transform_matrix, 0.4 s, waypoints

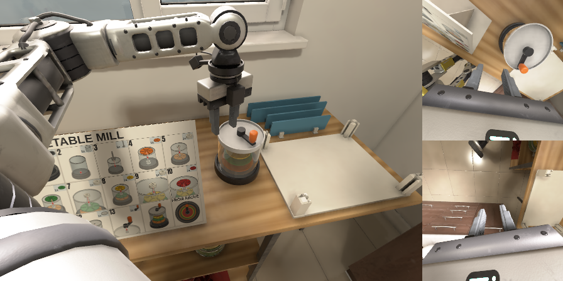R 350 -250 1135, 0 0 -100, 50 87 0, 32. L 435 228 1057, -2 -4 -100, 92 -38 0, 42. Base. Head 34 43. Camera 109 46 1355, 61 41 -68, 56 -83 0
right matrix: -0.866 0.500 0.001 0.350 0.500 0.866 0.000 -0.250 -0.001 0.000 -1.000 1.135; gripper: 0.032
left matrix: 0.380 0.925 -0.021 0.435 0.924 -0.380 -0.039 0.228 -0.044 -0.005 -0.999 1.057; gripper: 0.042
base: 0.000 0.000 0.000
head: 0.592 0.753

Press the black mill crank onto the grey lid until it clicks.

done
